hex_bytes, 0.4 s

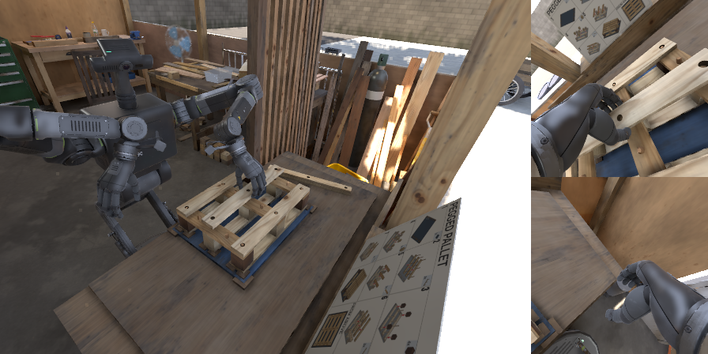R -374 516 556, 0 100 0, -27 0 -96, 62, tips 15 8 125, 21 85 126, 4 85 126, -12 85 122, -27 88 109. L -34 564 708, 0 100 1, -80 -1 60, 45, tips 15 -17 124, 21 -77 125, 4 -77 125, -13 -77 121, -28 -74 109. Base. Camera 726, 3 58 82, 100 -5 0

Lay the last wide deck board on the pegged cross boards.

80080080080080080059A80080080080080080080080080080080080080080080081180380B803803817B08800800800800800800800800800800800800800800800800800800
